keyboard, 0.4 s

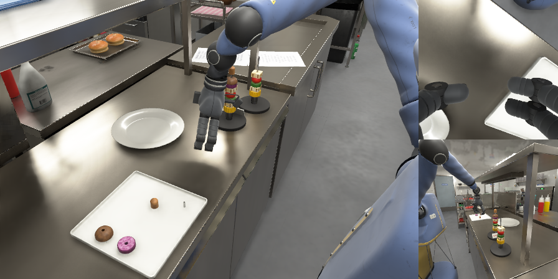R -14 560 751, -18 98 -7, 2 -7 -100, 46, tips 0 -36 161, 15 32 160, -15 32 159. Base. Camera 1552, 1 59 81, 100 -1 0

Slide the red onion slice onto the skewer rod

> a51 f13 s78 i1 q9 l1 thumb 0 1 -2
